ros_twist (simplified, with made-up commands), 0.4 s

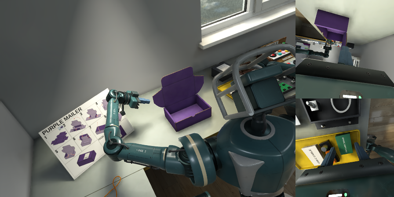R 461 -338 845, 0 0 -100, -96 -27 0, 60. L 540 293 974, 15 -81 -57, 99 17 1, 0. Base. Camera -367 358 1698, 79 -6 -61, -22 -96 -19

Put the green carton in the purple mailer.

right_twist: {linear: {x: 0.000, y: 0.000, z: -0.054}, angular: {x: 0.00, y: 0.00, z: 0.00}}
right_gripper: {position: 0.060}
left_twist: {linear: {x: 0.000, y: 0.000, z: 0.000}, angular: {x: 0.00, y: 0.00, z: 0.00}}
left_gripper: {position: 0.000}
cmd_vel: {linear: {x: 0.000, y: 0.000}, angular: {z: 0.000}}
